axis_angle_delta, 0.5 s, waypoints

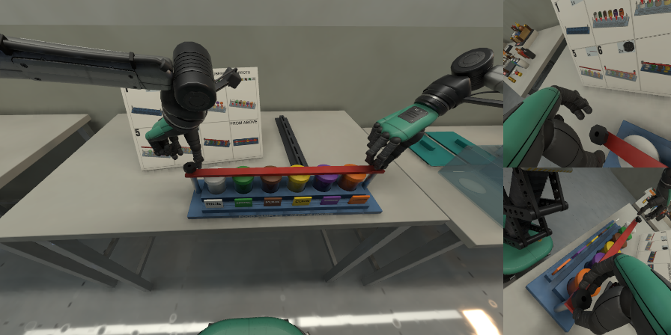R 468 -352 125, 0 0 -100, -28 96 0, 28, tips 15 25 125, 24 67 126, 6 68 126, -10 41 66, -22 39 59. L 470 137 147, 0 0 -100, -57 -82 0, 56, tips 15 -11 124, 24 -83 125, 6 -82 125, -10 -41 66, -22 -39 59. Base. Head -2 34. Camera 161 -4 410, 72 -3 -70, -4 -100 1

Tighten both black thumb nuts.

right position: 0.0 0.0 -0.2; rotation: -0.04 -0.99 -0.15 0.1; gripper: 0.8; thumb: 0.3 3.0 -1.1; index: -0.2 -1.8 -0.5; middle: 0.0 -1.6 -0.6; ring: 0.0 0.0 -0.3; little: 0.1 0.1 -0.3
left position: -0.1 0.1 -2.3; gripper: 3.1; thumb: 0.0 -1.4 0.0; index: 0.0 1.5 0.0; middle: 0.0 1.5 0.0; ring: 0.0 0.1 0.0; little: 0.1 0.0 0.0
base: 0.0 0.0 0.0
head: 0.2 -0.1
